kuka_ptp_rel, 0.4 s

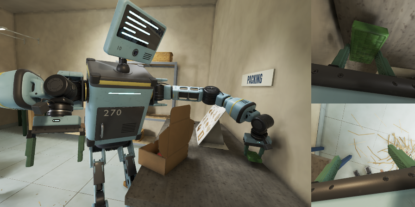R joints 108 65 -77 134 -107 93 -101, 436 -282 170, 33 -6 -94, -20 -98 -1, 110. L joints 121 56 -122 58 91 -83 -46, 507 609 47, -24 28 -93, -75 -67 0, 57. Torso joints 412. Base. Camera 909 -240 391, -86 49 -12, 49 87 5

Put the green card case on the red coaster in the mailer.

R: PTP_REL {A1 0.01, A2 -0.06, A3 0.00, A4 -0.02, A5 0.00, A6 0.04, A7 0.03}
L: PTP_REL {A1 11.53, A2 2.89, A3 0.08, A4 5.24, A5 -1.43, A6 -10.40, A7 -0.41}
L: GRIP(50.2)
